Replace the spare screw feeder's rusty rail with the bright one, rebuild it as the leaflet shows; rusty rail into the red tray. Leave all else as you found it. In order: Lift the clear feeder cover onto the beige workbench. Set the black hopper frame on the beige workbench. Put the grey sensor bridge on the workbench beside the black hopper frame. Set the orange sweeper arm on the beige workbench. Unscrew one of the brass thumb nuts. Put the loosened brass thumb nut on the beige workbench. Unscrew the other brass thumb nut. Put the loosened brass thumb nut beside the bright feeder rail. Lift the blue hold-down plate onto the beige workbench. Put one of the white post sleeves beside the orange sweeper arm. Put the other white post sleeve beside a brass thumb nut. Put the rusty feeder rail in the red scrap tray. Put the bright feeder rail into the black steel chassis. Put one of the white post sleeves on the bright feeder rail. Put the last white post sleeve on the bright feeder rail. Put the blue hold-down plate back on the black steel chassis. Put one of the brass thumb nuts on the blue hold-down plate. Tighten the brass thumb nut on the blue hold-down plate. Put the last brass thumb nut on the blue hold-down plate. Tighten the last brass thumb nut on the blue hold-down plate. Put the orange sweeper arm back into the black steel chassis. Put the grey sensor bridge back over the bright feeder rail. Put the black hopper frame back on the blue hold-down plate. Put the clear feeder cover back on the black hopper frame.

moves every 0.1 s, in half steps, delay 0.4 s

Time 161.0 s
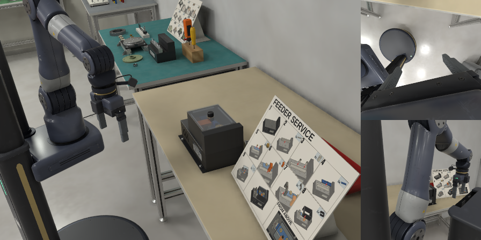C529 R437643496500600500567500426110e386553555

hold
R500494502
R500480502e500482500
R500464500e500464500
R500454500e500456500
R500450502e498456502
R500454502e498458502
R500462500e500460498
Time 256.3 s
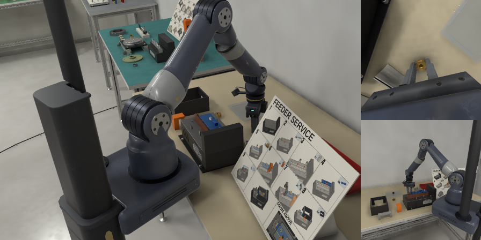C529 R555696572500600500536500593027e518571535

R498450498
R494422494500508500500
R486402488500520500500
R468396479500536500500
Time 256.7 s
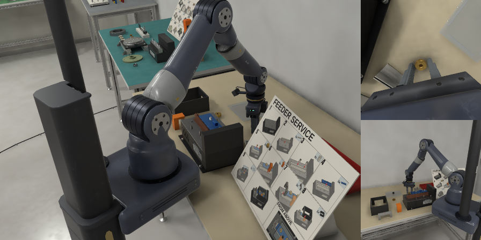C529 R555695572500600500536500593036e518571535

R449406467500550500491
R431430454500560500500
R413454444500564500500
R405478438500562502500
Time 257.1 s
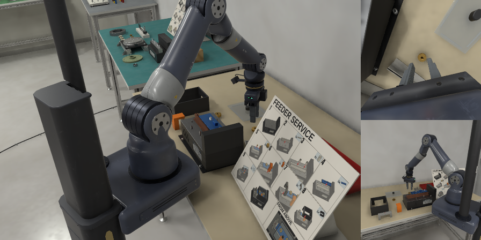C529 R553680571500600500543500590036e512561529

R405494438500556502500
R411504442500544502500
R421510448500530502500
R443516463498516500500
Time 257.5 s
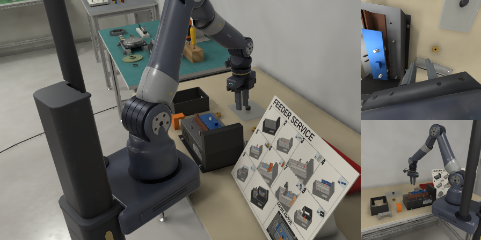C529 R539664561501600500577499564027e497546517

R468522479498506500500
R486524490
R496522496
R500514500
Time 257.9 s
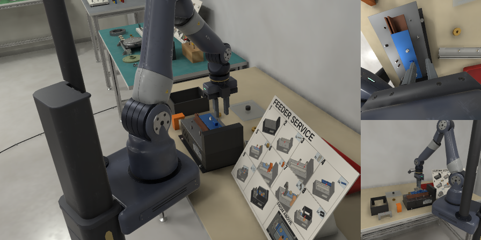C529 R519664548500600501594500534027e485540508

R500508500500500500473
hold
hold
hold
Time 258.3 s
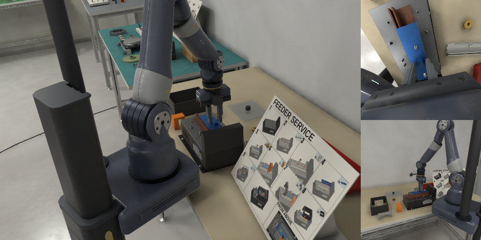C529 R515669546500600500595500531027e486540510

hold
hold
hold
hold
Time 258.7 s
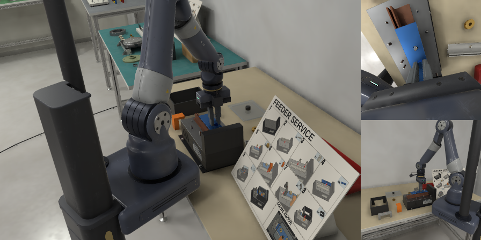C529 R515670546501600500595500531012e486541511

R500480498
R502462498
R510458504
R526466511502502500500
R555478525500510500500
R583486536500522500500
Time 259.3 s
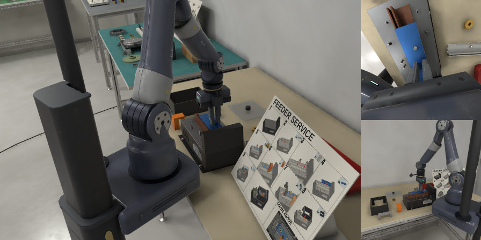C529 R515669546500600499595500531011e486540510

R599494544500536500500
R605496548500550500500
R609496548502562500500
R609498548502572500500
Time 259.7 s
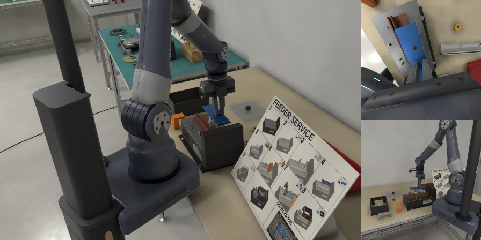C529 R521661549500600500596500528011e485539507

R605504548500576498500
R607512550500580498500
R605524548502580498500
R599538544502576498500
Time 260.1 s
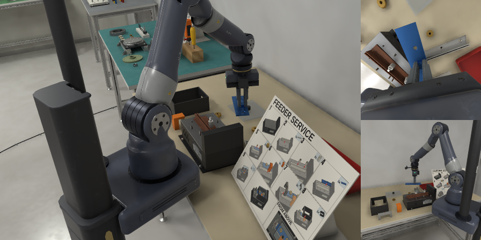C529 R544660560499600500600501492011e499546516

R589560540500570500500
R575578534500562500500
R555590523502548498500
R532588513502534498500
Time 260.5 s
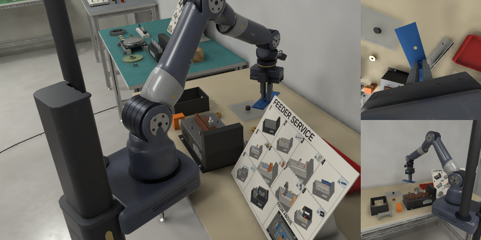C529 R567663571500600500578500437011e514559525

R514576508502520498500
R506556504502508498500
R500538500
R498528498
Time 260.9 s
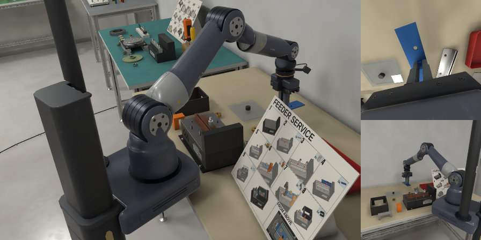C529 R584680578499600499541500409011e527579533

R498514498500500500500
hold
hold
R498500498500500500510
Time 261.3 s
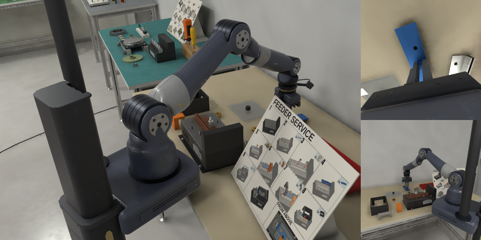C529 R587693580500600500532500405011e531589535

R498498498500500500509
hold
R500494500500500500511
R500474498
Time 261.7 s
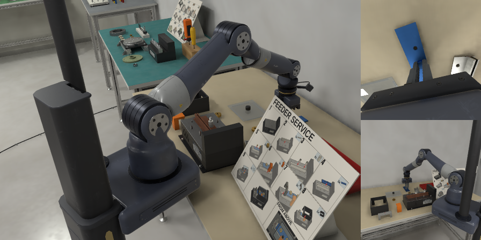C529 R587695580500600500532500405011e532590536

R498448498
R492416496
R484394494
R466390489
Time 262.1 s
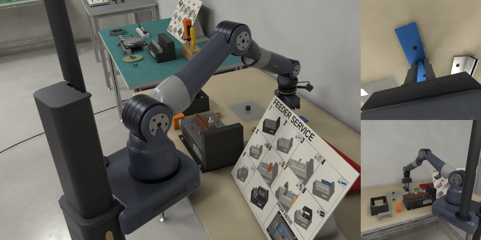C529 R587695580500600500532500405021e532590536

R446404481
R421438474
R399466468
R385488465
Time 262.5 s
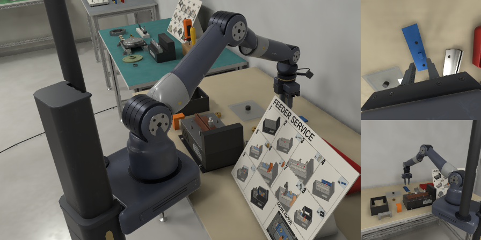C529 R585678579500600500532500405031e527579533

R383496463
R381500463
R381500463
R381500461
